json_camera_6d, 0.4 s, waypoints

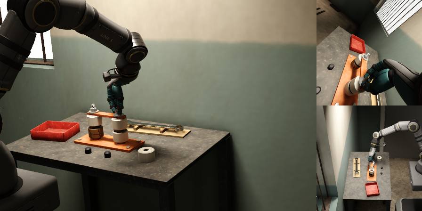R -114 12 1434, 8 96 28, -49 -21 85, 11, tips 14 28 104, 19 51 104, 5 51 105. Base. Camera 1319, -6 -96 -28
{"arm": {"position": [-0.114, 0.012, 1.434], "rotation": [-0.870, 0.200, -0.451, -0.488, -0.209, 0.848], "gripper": 0.011, "thumb": [0.014, 0.028, 0.104], "index": [0.019, 0.051, 0.104], "middle": [0.005, 0.051, 0.105]}, "base": [0.000, 0.000, 0.000]}

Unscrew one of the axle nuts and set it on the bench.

{"arm": {"position": [-0.112, 0.012, 1.435], "rotation": [-0.048, 0.289, -0.956, -0.997, 0.050, 0.065], "gripper": 0.000, "thumb": [0.010, 0.041, 0.100], "index": [0.019, 0.048, 0.104], "middle": [0.005, 0.046, 0.103]}, "base": [0.000, 0.000, 0.000]}
